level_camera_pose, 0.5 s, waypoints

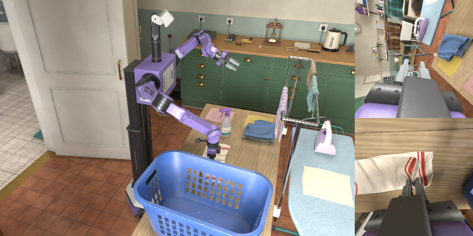R 193 1137 1336, 0 100 -1, -19 0 -98, 13. L 378 737 1816, 85 43 -31, -40 91 14, 28. Base. Camera 2032, 0 53 85, 100 1 0
R548784584500600499481500402013 L595684704585543469460591514028 B500500500

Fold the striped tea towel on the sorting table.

R549780589500600498480498402009
